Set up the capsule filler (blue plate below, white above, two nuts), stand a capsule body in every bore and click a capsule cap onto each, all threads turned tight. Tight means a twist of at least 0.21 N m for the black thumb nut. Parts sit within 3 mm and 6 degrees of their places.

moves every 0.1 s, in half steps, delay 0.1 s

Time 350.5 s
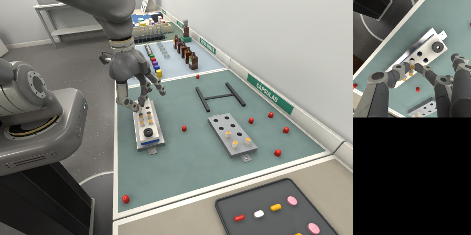C541 R463581363500600500551500586007t500484676i530598675m500514678r470598675e419474283

R502520501
R498518499
R498514499
R500510500
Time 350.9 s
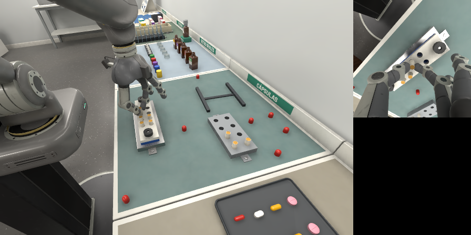C541 R463584363500600500551500586007t500484676i530598675m500514678r470598675e421473284

R500508500
hold
R500502500
hold
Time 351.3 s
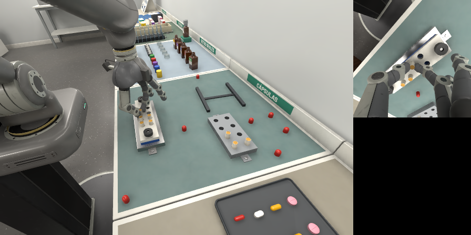C541 R463586363500600500551500586007t500484676i530598675m500514678r470598675e422473284

hold
Rt500506498m500490496
Rt500502499m500496499
Rt500499500m500501500
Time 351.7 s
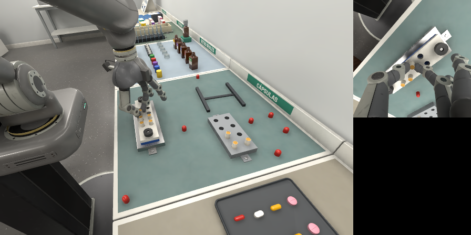C541 R463586363500600500551500586007t500484676i530598675m500514678r470598675e422473285

R500498500t500498500m500502500
R500492500t500497500m500503500
R503486499t500496500m500504500
R514478493t500494500i500513492m500505500r500513492
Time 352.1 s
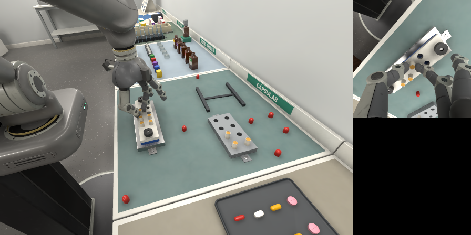C541 R463586363500600500551500586011t500482676i530598675m500516679r470598675e422473284

R531472487t500496500i500516491r500516490
R559480477i500516490r500516490
R585494466t500499500i500514490r500515489
R598500462i500510492r500511491
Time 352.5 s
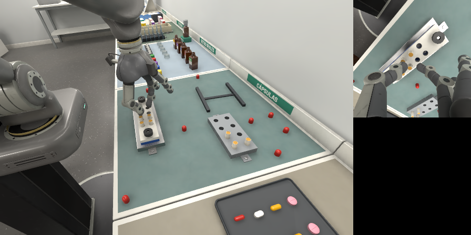C541 R471581360500600501551500586021t500477676i530613667m500521679r470613667e421474283

R598500462i500507494
R596500461i500505496r500504496
R596500461e542518502
R596498461e545522501
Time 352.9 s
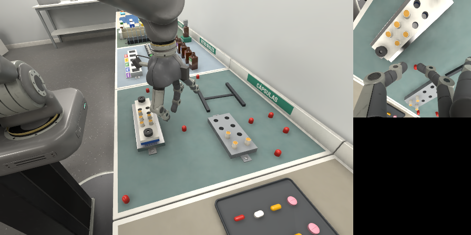C541 R492581351499600501550500586021t500477676i530622660m500521679r470623658e429476285

R598500462e545524504
R597500463e547526505
R597500463e549528506
R596500461e549528509
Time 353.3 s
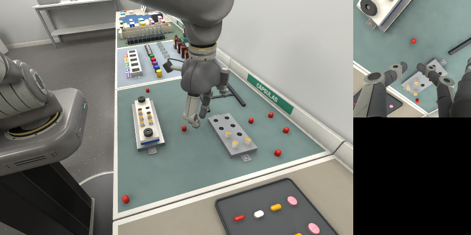C541 R514581342499600501551500586021t500477676i530624657m500521679r470624657e439482285

R596500461e552530513
R597500463e552534516
R590504466e551536517
R562524476e539534509
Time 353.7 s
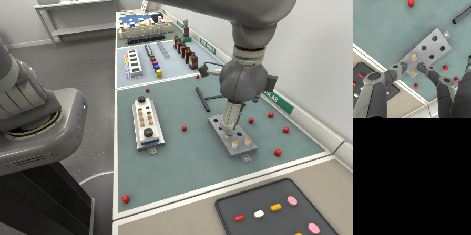C541 R536581333499600501551500586021t500477676i530624657m500521679r470624657e451489288

R531542489e524528499
R512540496e513520494
R503528499
R497514501
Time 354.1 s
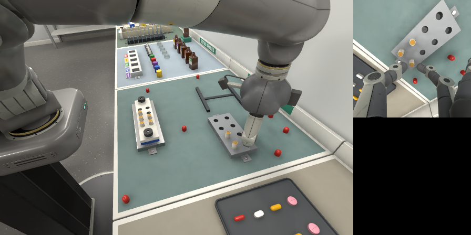C541 R545587330499600500551500586021t500477676i530624657m500521679r470624657e458496288

R499504502
hold
hold
R498502499t500504500m500494499
R498504499t500505500
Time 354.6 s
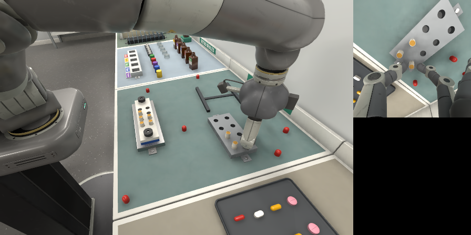C541 R545590330500600500550500586021t500477676i530624657m500521679r470624657e458497288

Rt500505500m500494500
Rt500505500m500495500
Rt500505500m500495500
Rt500501500m500499500
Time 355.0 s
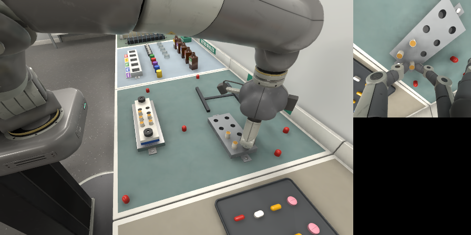C541 R544590330500600500551500586011t500481676i530624657m500515678r470624657e458497288

Rt500503498i500499501m500494497r500499501
R500496500t500506497i500495504m500489495r500495504
R500476500t500508497i500493506m500486494r500493506
R496452502t500508497i500493506r500492506
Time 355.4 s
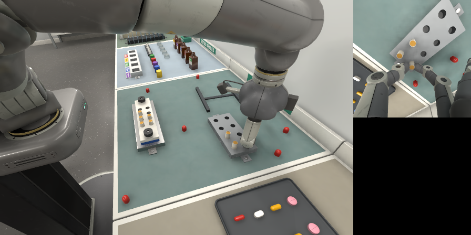C541 R544590330500600500550500586008t500483676i530623658m500514678r470623658e458497288

R476438511i500492506r500492506
R455438521i500492506r500492506e461460501
R430462533i500492506r500492505e453462491
R410490541i500492505r500492505e449464490
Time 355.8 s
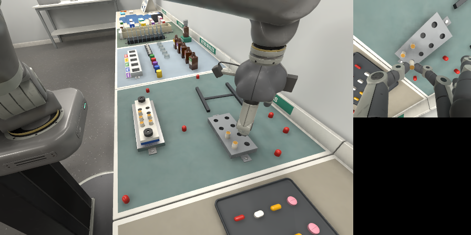C541 R539578332500600500550500586007t500483675i530614666m500513678r470613666e452489289

R402500546i500493505r500492505e446464491
R401500547i500496502r500492504e450468493
R402500546i500497502r500492504e451470494
R402500546i500501499r500493504e452472497
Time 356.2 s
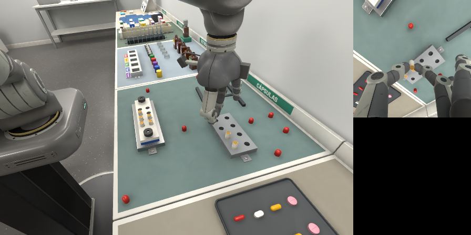C541 R518576342501600500550500586007t500483675i530607671m500513678r470604671e440481287

R402500546e455476499
R402500546r500495503e458478498
R402500546e460482499
R402500546e463486497
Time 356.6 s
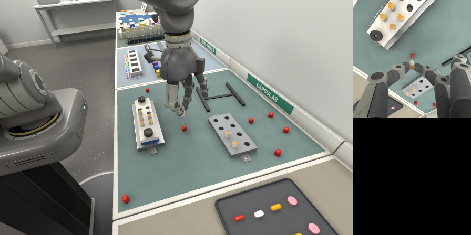C541 R497576352501600500550500586007t500483675i530603674m500513678r470597675e429475287

R402500546
R409502543
R433514532
R461526519
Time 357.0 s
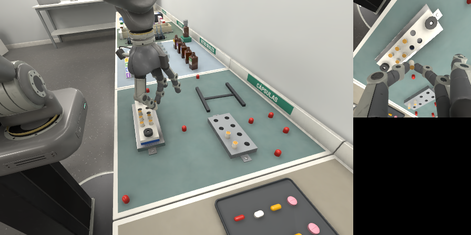C541 R475577362501600500551500586007t500483675i530603674m500513678r470595676e422471287

R483518511
R495504504
hold
hold
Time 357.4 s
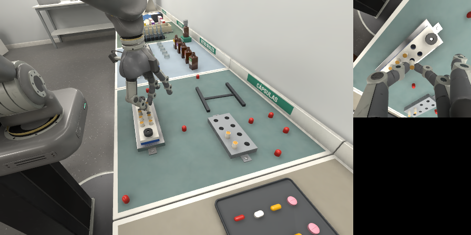C541 R469580365500600500550500586007t500483675i530603674m500513678r470595676e422471288

R502504501
R503508502
R504514501
R502520501
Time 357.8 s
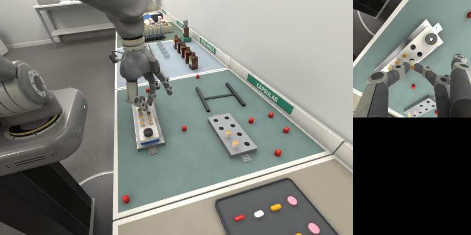C541 R470581365500600500551500586007t500483675i530603674m500513678r470595676e423471288

R498518499
R500514500
R500510500
R500508500
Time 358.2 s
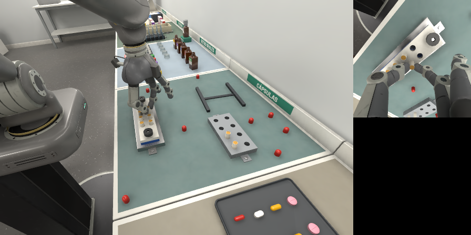C541 R470585365500600500551500586007t500483675i530603674m500513678r470595676e425471289

R500506500
hold
hold
hold
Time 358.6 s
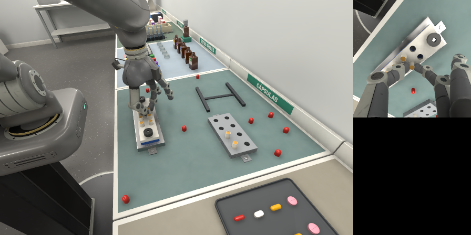C541 R470586365500600500551500586007t500483675i530603674m500513678r470595676e426472289

Rt500504499i500503498m500494498
Rt500501500i500501500m500499500
R500498500t500498500m500501500
Rt500497500m500503500
R500494500t500496499i500501500m500503499
R503488499t500495500i500506496m500506500r500509496
R514476493i500512491r500517491
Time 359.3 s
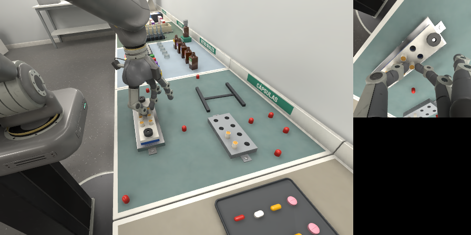C541 R470586365500600500551500586013t500480676i530604673m500516678r470595676e425471289

R533470483i500508494r500517490
R563480470i500516488r500516490
R589494461i500513491r500514490
R598500457r500511491
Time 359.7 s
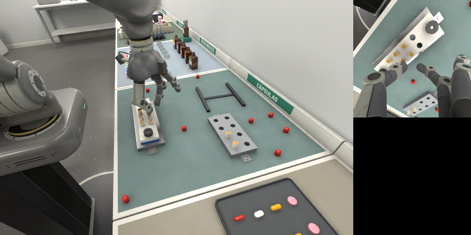C541 R475581362500600500550500586021t500477676i530608670m500521678r470610668e425472288

R599500456i500505495r500507494e540520498
R599500456i500506494e544524496
R599500456r500502498e544524498
R598500457i500504497e544526503
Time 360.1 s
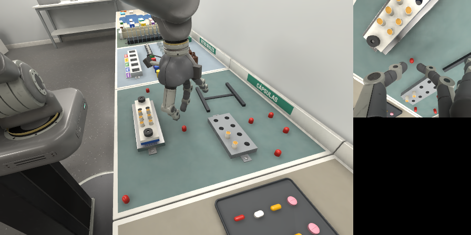C541 R497581353499600501551500586021t500477676i530619661m500521678r470623658e434477287

R598500457e547528505
R599500456e549530506
R594504459e549532506
R568524471
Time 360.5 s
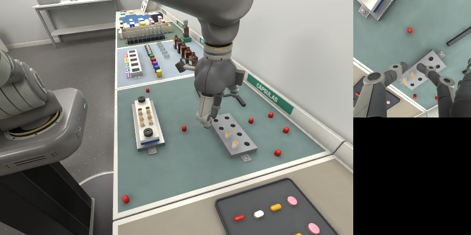C541 R522581341499600501551500586021t500476676i530625657m500521678r470624657e444483288

R537540484
R514540493
R503530499
R499516502
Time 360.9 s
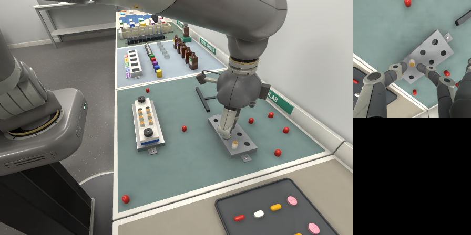C541 R532588337499600500551500586021t500476676i530624657m500521678r470624657e452490288

hold
hold
hold
R500502500t500505500m500495500
hold
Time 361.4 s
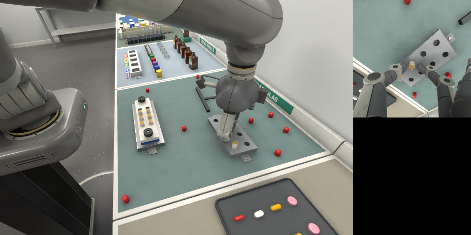C541 R532590337500600500551500586021t500476676i530624657m500521678r470624657e452490288

R498502499t500505500m500495500
Rt500505500m500494500
R500500500t500505500m500495500
Rt500502500m500498500
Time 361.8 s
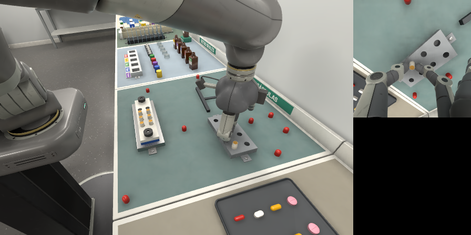C541 R532590337500600500550500586012t500481676i530624657m500516678r470624657e452490287

Rt500502499i500499501m500495498r500499501
R500496500t500505497i500494505m500489495r500494505
R500478500t500508496i500493506m500486493r500493506
R496454502i500492506m500487494r500492506e485484504
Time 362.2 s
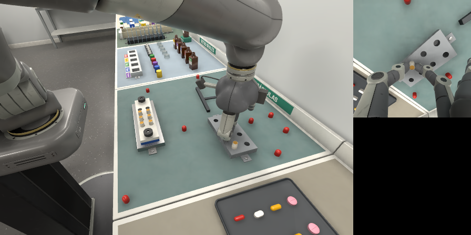C541 R532590337500600500551500586008t500483676i530623658m500514678r470623658e452490288

R480438508t500508497i500492506m500487495r500492506e473472504
R462438518i500492506r500492506e462462506
R436460532i500492505r500492505e455460503
R413488541i500492505r500492505e452466499
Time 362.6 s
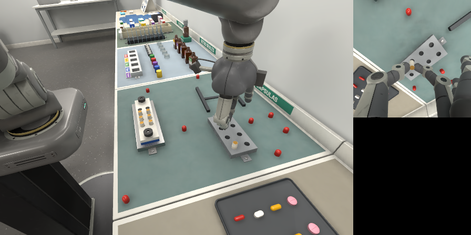C541 R528578339500600500551500586007t500483675i530613666m500514678r470613666e446484289

R406500543i500492505r500492505e452470499
R405500545i500492505r500492505e454472501
R406500543i500492504r500492505e456474502
R406500543r500492504e458478501
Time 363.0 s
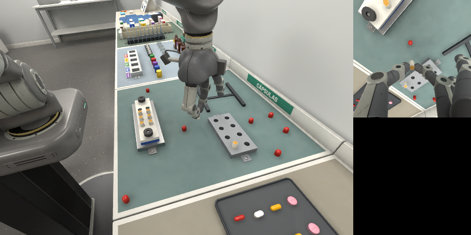C541 R508576348501600500550500586007t500483675i530604672m500514678r470604672e435476289

R406500543e461482501
R405500545i500496502e464484500
R405500545
R406500543
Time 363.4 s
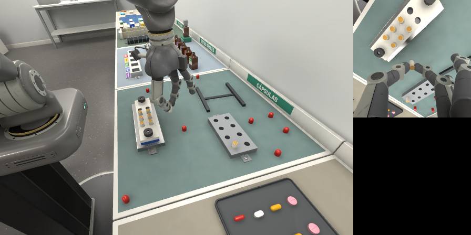C541 R487576358501600500551500586007t500483675i530597675m500514678r470596676e425471289

R406500543
R412502542
R437516530
R465526517
